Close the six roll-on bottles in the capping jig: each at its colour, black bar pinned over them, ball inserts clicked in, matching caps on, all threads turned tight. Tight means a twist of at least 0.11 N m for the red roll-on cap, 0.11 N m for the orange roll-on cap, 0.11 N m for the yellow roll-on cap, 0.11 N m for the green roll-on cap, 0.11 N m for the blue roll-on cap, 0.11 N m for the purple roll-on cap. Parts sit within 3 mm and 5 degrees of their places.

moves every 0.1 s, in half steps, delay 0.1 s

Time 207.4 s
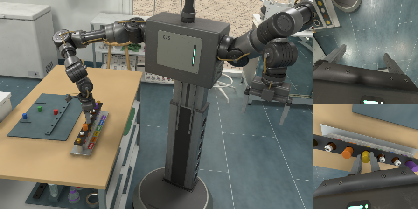C531 R418724568500600500474500597023e386633614 L591630448500600500589500453110e635548493

R500500500500622500500
R501500498500622500500e500500496
R501500498500622500500
R501500498500622500500
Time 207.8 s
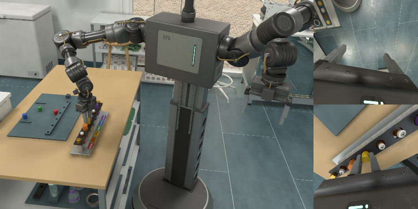C531 R418724568500600500557500582023e387634614 L591630448500600500589500453110e635548493

R501500498500622500500
R500500500500624500500
R500502500497624501500e500498504
R500500500497622501500
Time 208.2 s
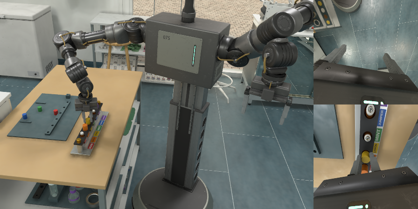C531 R418724568500600501599500511023e387635614 L591630448500600500589500453110e634548493

R499500497500620500500
R499500497500598500500
R499500497500568500510
R500500500497536501508
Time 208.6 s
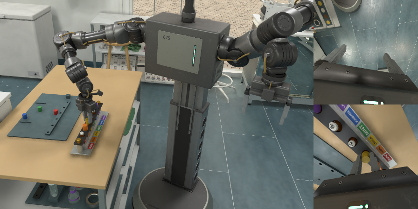C531 R418724568500600501577501436023e387635614 L591630448500600500589500453110e634548493

R500500500
R500500500500502500500
R500500500500496500500
R500500500500460500500
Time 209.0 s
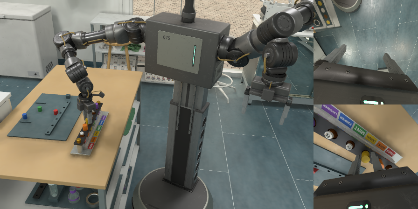C531 R418724567500600500566500424031e387635614 L591630448500600500589500453110e634548493

R502500501500412500500
R502500501500382500500e499496497
R500500500500374500500
R498500499500372500500
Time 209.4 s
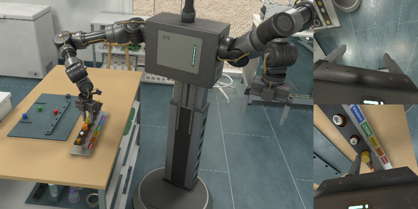C531 R418724567500600500594500465031e387635614 L591630448500600500589500453110e634548493

R499500502500372500500
R499500502500372500500
R500500500500374500500e499496497
R500500500500374500500
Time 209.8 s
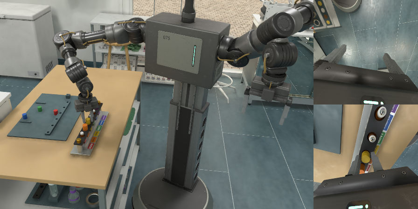C531 R418724568500600500585500552031e387635615 L591630448500600500589500453110e634548493

R500500500500374500500
R500500500500374500500
R500500500499372502500e499492494
R500500500499372502500
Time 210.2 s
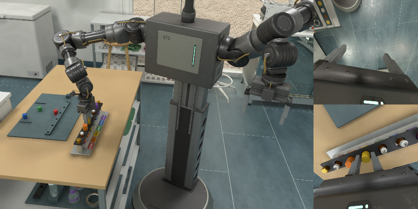C531 R418724567500600500514500599031e387634614 L591630448500600500589500453110e634548493

R500500500500374500500
R502500501500374500500
R502500501500376500483
R500500500500414500500
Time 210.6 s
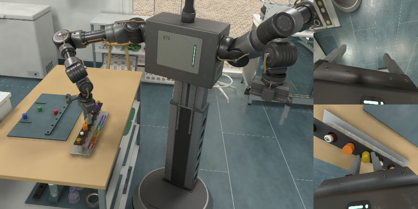C531 R418725567500600500431500573031e386633614 L591630448500600500589500453110e634548493

R500500500500460500500
hold
hold
hold
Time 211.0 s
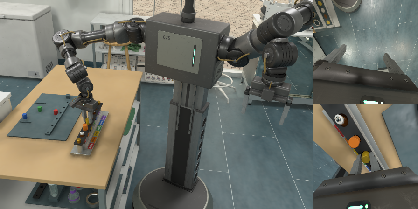C531 R418725567500600500409500541023e386633614 L591630448500600500589500453110e634548493

R500500500500502500500
R500500500500536500500
R500500500500580500500
R500500500500608500500
R500500500500614500500e499496497
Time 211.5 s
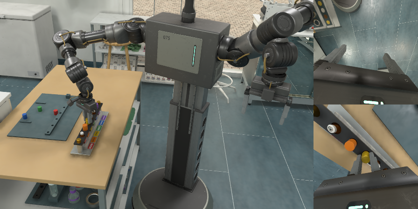C531 R418725568500600500429500571023e387634614 L591630448500600500589500453110e634548493

R500500500500614500500
R500500500500616500500
R500500500500616500500
R501500498500616500500
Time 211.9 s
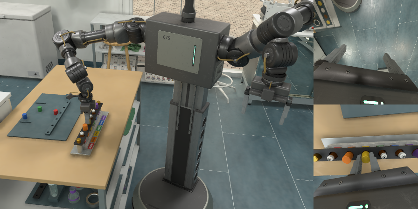C531 R418725568500600500502500600023e387634614 L591630448500600500589500453110e635548493

R501500498500614500500
R501500498500616500500
R501500498500614500500e498500503
R500500500498616499500
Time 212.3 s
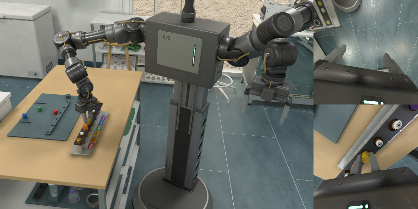C531 R418725568500600501574500567023e387635614 L591630448500600500589500453110e635548493

R500500500497616501500
R501500498499616502500
R499500497500606500500e499498497
R499500497500592500500
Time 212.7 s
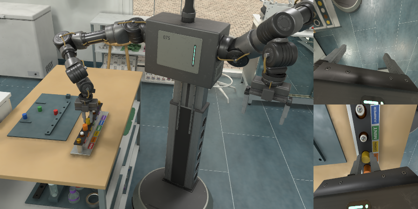C531 R418725568500600501600501493023e387635614 L591630448500600500589500453110e634548493

R499500497498572499500
R498500499497556501500
R498500499497534501500
hold
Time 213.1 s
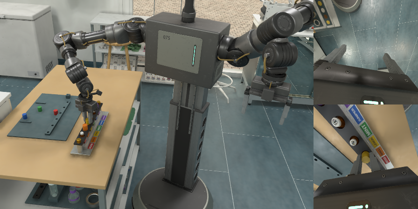C531 R418725568500600500586500448023e387635614 L591630448500600500589500453110e635548493

hold
R499500497500500500510
hold
hold
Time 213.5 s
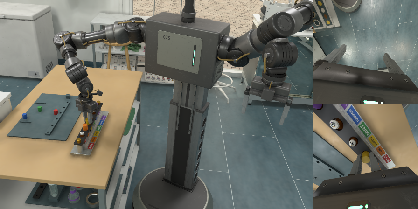C531 R418725568500600501584500446023e387635614 L591630448500600500589500453110e635548493

hold
hold
R501484503e496484500
R498464503e494470499
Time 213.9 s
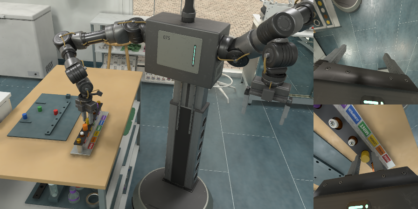C531 R418725567500600500584500446033e387635614 L591630448500600500589500453110e635548493

R479458508500492500500e494462513
R456470515503480499504e495468535
R422490527506462499500e498470548
R394508536507446497500
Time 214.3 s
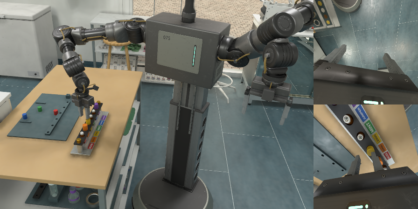C531 R412718569500600501589500454036e386629617 L591630448500600500589500453110e634548493

R376518541508434498500
R372520544510426499500
R372520544512420500500
R371520545511416502500
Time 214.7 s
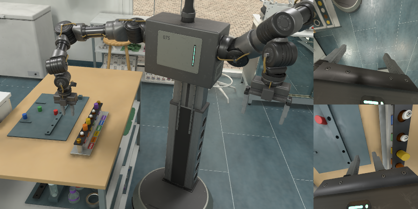C531 R388721578500600507600500499037e386625626 L590630448500600500589500453110e635548493

R370520544511412505500
R368520543510410506500
R369520542509412508500
R367522541508412510500e497500489
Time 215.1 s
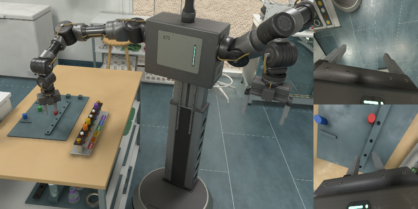C531 R361725587492599512582499557037e386625626 L591630448500600500589500453110e635548493

R367522541507416511500
R368518536504422512500
R378520535504434512500
R391524529504446509500
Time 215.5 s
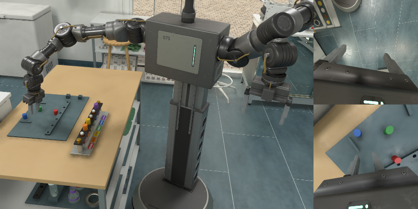C531 R334730595480598508539500592037e386627624 L591630448500600500588500453110e634548493

R419526521503460507500
R449526511501474506500
R476518504500486504500
hold
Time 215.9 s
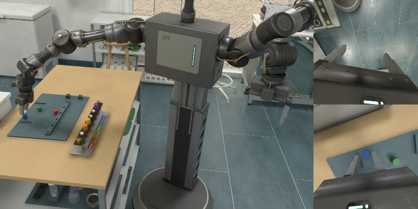C531 R320735599475597504515500599037e386633615 L590630448500600500589500453110e634548493

hold
hold
hold
hold
hold
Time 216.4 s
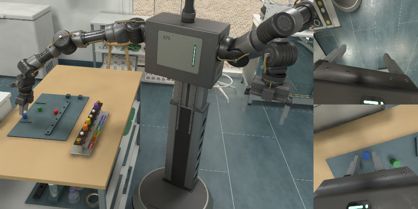C531 R319735599474597504514500599037e387634615 L591630448500600500589500453110e634548493

R500500500
hold
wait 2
R500514500
R502528501
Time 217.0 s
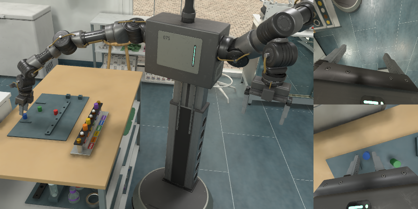C531 R319735599474597504514500599037e387634615 L591630448500600500589500453110e634548493

R502532501
R499526502
R502516501
hold
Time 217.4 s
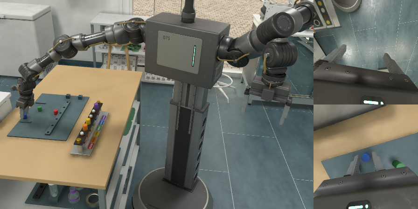C531 R319741599474597504514500599037e388639612 L591630448500600500589500453110e634548493

hold
hold
R500500500500500500477
hold
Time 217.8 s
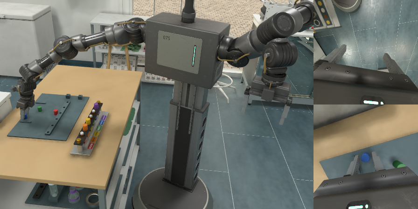C531 R320741599474597504514500599037e388640612 L591630448500600500589500453110e634548493

hold
hold
hold
hold
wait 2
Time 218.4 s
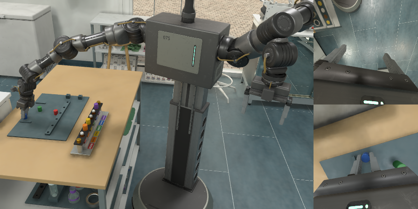C531 R320741599474597504514500599023e388640611 L591630448500600500589500453110e634548493

R500492500
R503480499500498500500
R518462497500486500500
R543448496500468500500
R576450495500450500500
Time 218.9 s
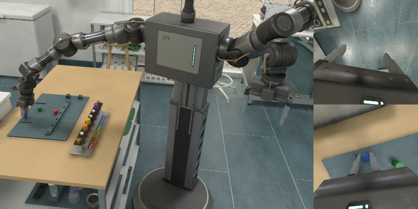C531 R321738599474596503510500599023e387635616 L590630448500600500589500453110e634548493

R603460493498436499500
R621470490499422497500
R628474490499412497500
R635476487499402497500
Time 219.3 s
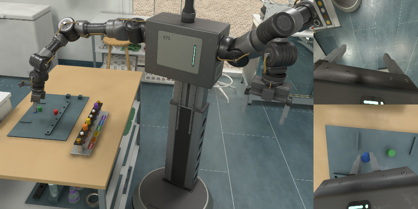C531 R339729598475596493469499595023e389622638 L591630448500600500589500453110e634548493

R637478488499398497500
R636478489499396497500
R637476490499396497500
R639476491499396497500
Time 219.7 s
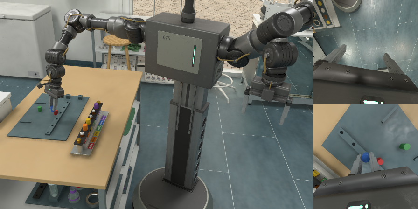C531 R366724595486597479415499553023e394616653 L591630448500600500589500453110e634548493

R638476493499398497500
R640476494499402497500e512494519 Le500498500
R637478495499408497500e505502510
R628480494498420499500
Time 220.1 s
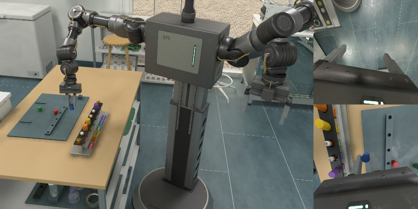C531 R394719594503597475401500485023e398612659 L591630448500600500589500453110e634548493

R613486499501436498500
R587496499501454498500
R558506498501470498500
R529510499
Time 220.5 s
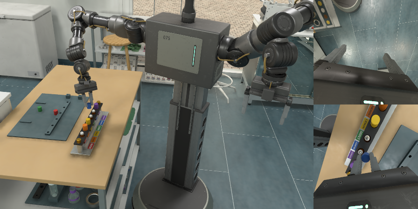C531 R417716593515597479419500442023e397613658 L591630448500600500589500453110e634548493

R512504500
R502500501500498500500
hold
R500500500500500500500
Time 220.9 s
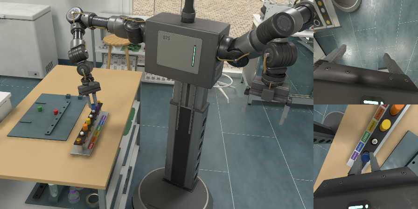C531 R421717593516597480423500437023e396614656 L591630448500600500589500453110e634548493

hold
hold
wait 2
R502502501
R503506499
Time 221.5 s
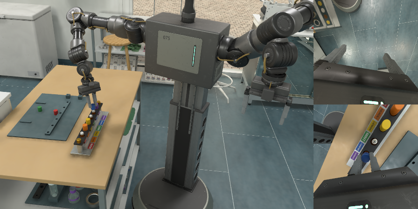C531 R421717593516597480423500437023e396614656 L591630448500600500589500453110e634548493

R503516499
R500524500
R499526502
R500520500
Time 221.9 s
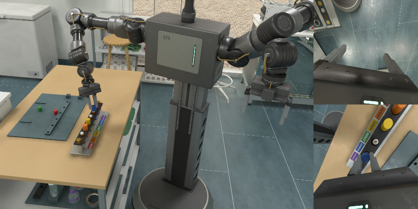C531 R421720593517597480423500437023e395615654 L591630448500600500589500453110e634548493

R502512501
hold
hold
R500504500
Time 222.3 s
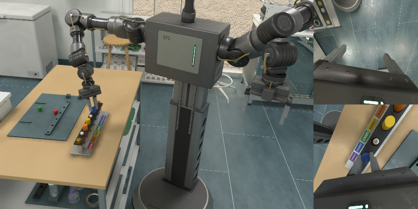C531 R421723593516597480423500437023e395616653 L591630448500600500589500453110e634548493

hold
R500500500
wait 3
R500500500500500500510
hold
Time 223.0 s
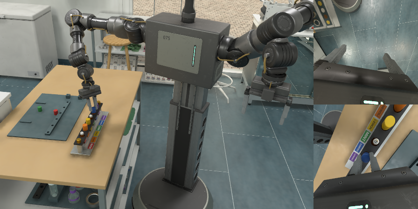C531 R421723593516597480423500437023e395616653 L591630448500600500589500453110e634548493

hold
hold
R502502501509500505500
R502502504530500523500
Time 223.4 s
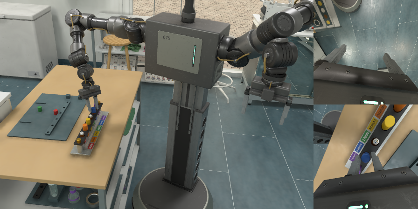C531 R421723593516597480422500437033e395616653 L591630448500600500589500453110e634548493

R497500501537482535500
R494496494523440528500
R494498494509404512500
R499500502502388504500
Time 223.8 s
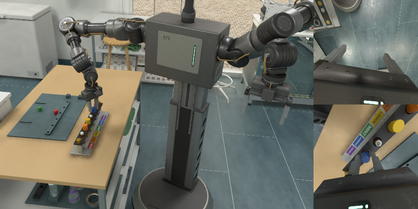C531 R421723593501600500441500419033e389623638 L591630448500600500589500453110e634548493

R501500506500402500500
R501500503500444500500
R498500499500480500481
R499500497
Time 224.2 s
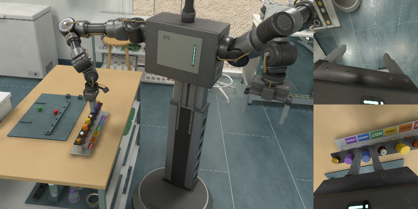C531 R421723594500600500492500400033e389624637 L591630449500600500589500453110e634548493

hold
hold
hold
hold
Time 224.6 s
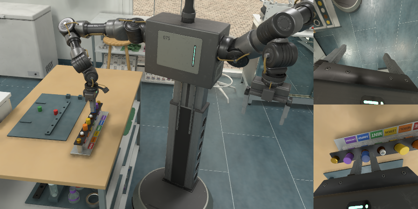C531 R421723593500600500493500400023e389624637 L591630448500600500589500453110e634548493

hold
hold
R500500500500548500500
R500502500500596500500
